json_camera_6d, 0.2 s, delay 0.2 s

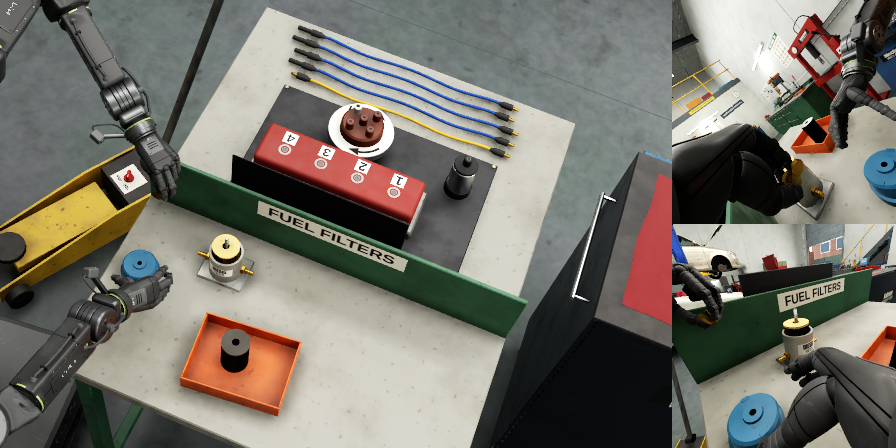R -388 100 1926, -24 -29 93, 97 -13 21, 81, tips 13 -11 103, 18 89 104, 3 90 105, -11 88 103, -23 85 87. L -343 -63 1943, 17 80 58, -59 -39 71, 11, tips 14 -26 104, 20 -51 105, 5 -48 104, -9 -36 47, -18 -35 43. Base. Camera 1800, 12 -52 -85
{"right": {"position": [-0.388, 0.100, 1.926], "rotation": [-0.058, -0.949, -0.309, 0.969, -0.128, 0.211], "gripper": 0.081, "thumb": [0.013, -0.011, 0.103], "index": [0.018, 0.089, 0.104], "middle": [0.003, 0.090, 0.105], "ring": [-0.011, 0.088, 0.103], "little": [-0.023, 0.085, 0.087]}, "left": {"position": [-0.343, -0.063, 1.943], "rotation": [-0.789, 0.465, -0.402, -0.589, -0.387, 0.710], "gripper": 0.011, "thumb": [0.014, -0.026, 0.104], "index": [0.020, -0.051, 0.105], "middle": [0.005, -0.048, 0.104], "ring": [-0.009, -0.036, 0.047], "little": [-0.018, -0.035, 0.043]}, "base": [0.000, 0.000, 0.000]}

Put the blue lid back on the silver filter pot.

{"right": {"position": [-0.396, 0.093, 1.963], "rotation": [-0.058, -0.949, -0.309, 0.969, -0.128, 0.211], "gripper": 0.080, "thumb": [0.013, -0.011, 0.103], "index": [0.018, 0.088, 0.105], "middle": [0.003, 0.090, 0.105], "ring": [-0.011, 0.090, 0.102], "little": [-0.023, 0.088, 0.086]}, "left": {"position": [-0.343, -0.063, 1.943], "rotation": [-0.789, 0.465, -0.402, -0.589, -0.387, 0.710], "gripper": 0.000, "thumb": [0.013, -0.034, 0.102], "index": [0.019, -0.047, 0.104], "middle": [0.005, -0.044, 0.102], "ring": [-0.009, -0.036, 0.047], "little": [-0.018, -0.035, 0.043]}, "base": [0.000, 0.000, 0.000]}
